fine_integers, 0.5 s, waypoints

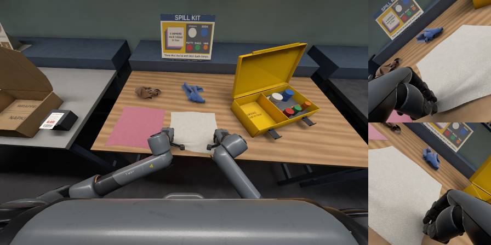R 419 -178 42, -1 0 -100, 100 -6 -1, 0, tips 17 41 123, 24 55 124, 6 52 124, -13 40 65. L 428 75 42, 0 1 -100, -100 5 0, 0, tips 17 -38 124, 24 -52 125, 6 -51 125, -14 -43 56. Base. Head 0 55. Camera 122 0 660, 57 0 -82, 0 -100 0
41910,-17788,4156,-22859,-21494,77,0,1711,4098,12275,2423,5524,12439,560,5217,12416,-1311,3999,6515,42822,7513,4152,-21659,22694,61,0,1707,-3799,12446,2388,-5184,12535,560,-5084,12471,-1354,-4262,5621,0,0,0,14,9614

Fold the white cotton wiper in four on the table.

43343,-17768,6161,-22856,-21497,69,0,1705,4437,12233,2409,5091,12323,560,4792,12288,-1309,4004,6395,44276,7531,6194,-21657,22692,67,1,1876,-5696,11756,2294,-4151,12140,560,-4384,12103,-1339,-4222,5652,14,0,3,15,9608
